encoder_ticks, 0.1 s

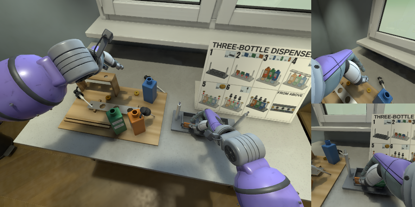R joints 7 20 -9 125 14 -53 47, 421 -126 70, 22 51 -83, 95 -29 8, 0, tips 15 37 124, 16 59 125, 7 45 62, -10 43 56. L joints 68 50 -52 125 20 -83 118, 546 158 243, 45 -45 -78, -70 -71 0, 7, tips 15 -31 124, 16 -63 126, 6 -44 74, -10 -40 66. Torso joints 456. Base. Head 3 54. Camera 148 4 572, 58 3 -81, 5 -100 0
2127,2272,1942,3470,2212,1449,2581,0,15,37,124,16,59,125,7,45,62,-10,43,56,2817,2613,1456,3469,2275,1104,3385,7,15,-31,124,16,-63,126,6,-44,74,-10,-40,66,456,0,0,2048,2081,2666

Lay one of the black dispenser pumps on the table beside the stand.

2135,2275,1947,3502,2217,1411,2588,4,15,32,124,15,61,125,7,42,66,-10,41,62,2817,2613,1456,3469,2275,1103,3385,7,15,-31,124,15,-63,126,6,-44,74,-10,-40,65,456,0,0,2048,2080,2665
